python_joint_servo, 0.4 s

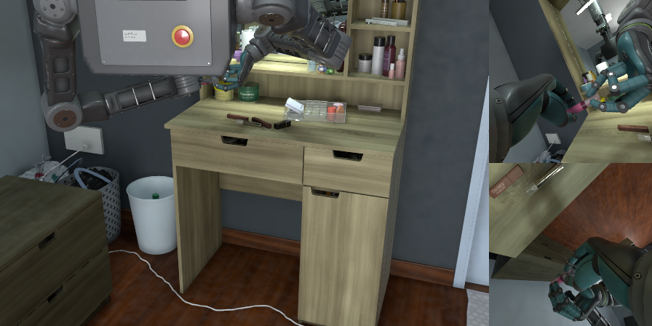R joints 53 33 -62 75 111 -87 137, 509 -50 933, -12 98 -18, -57 -22 -80, 6, tips 14 36 123, 24 57 125, 6 57 125, -10 43 56. L joints 14 18 -62 111 125 73 -94, 501 5 926, 71 -5 -71, -70 -21 -68, 10, tips 14 -35 124, 24 -60 125, 7 -61 126, -11 -43 56. Torso joints 378. Base. Camera -1292 -291 1417, 92 7 -40, 8 -100 0
right.servo_j([0.928, 0.571, -1.085, 1.316, 1.936, -1.519, 2.388])
right.gripper.move(0.006)
right.move_thumb(0.014, 0.036, 0.123)
right.move_index(0.024, 0.057, 0.125)
right.move_middle(0.006, 0.057, 0.125)
right.move_ring(-0.010, 0.043, 0.056)
left.servo_j([0.252, 0.313, -1.076, 1.938, 2.173, 1.270, -1.639])
left.gripper.move(0.010)
left.move_thumb(0.014, -0.035, 0.124)
left.move_index(0.024, -0.060, 0.125)
left.move_middle(0.007, -0.061, 0.126)
left.move_ring(-0.011, -0.043, 0.056)
torso.move(0.378)
base.move(0.000, 0.000, 0.000)

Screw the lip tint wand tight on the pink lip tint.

right.servo_j([0.902, 0.616, -1.071, 1.407, 1.867, -1.434, 2.299])
right.gripper.move(0.000)
right.move_thumb(0.022, 0.053, 0.117)
right.move_index(0.022, 0.047, 0.121)
right.move_middle(0.006, 0.048, 0.120)
right.move_ring(-0.010, 0.042, 0.057)
left.servo_j([0.251, 0.312, -1.078, 1.936, 2.168, 1.270, -1.635])
left.gripper.move(0.024)
left.move_thumb(0.014, -0.026, 0.124)
left.move_index(0.023, -0.068, 0.126)
left.move_middle(0.007, -0.070, 0.126)
left.move_ring(-0.011, -0.042, 0.058)
